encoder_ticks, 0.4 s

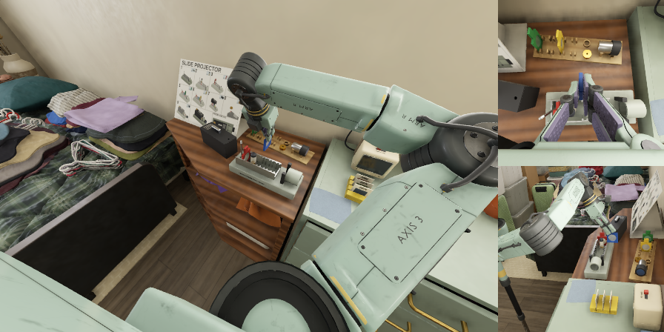R joints 41 113 -73 118 -92 95 92, 702 130 985, 49 -11 -86, -23 -97 0, 6. Torso joints 592. Camera 231 27 1322, 65 24 -72, 34 -94 0
2520,3334,1219,3390,1000,3123,3093,6,592

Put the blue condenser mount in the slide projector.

2549,3337,1262,3495,1040,3133,3157,0,592
